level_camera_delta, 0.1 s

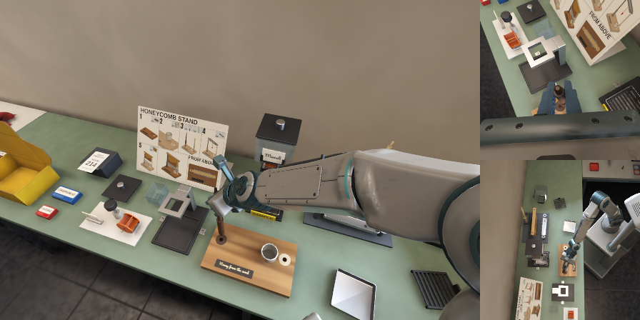R -71 542 364, -48 76 44, 67 -2 74, 13. Base. Head 60 47. Camera 1617, 0 73 68, 100 0 0

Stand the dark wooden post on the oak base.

R499500494499500500487 B500500500 E500500
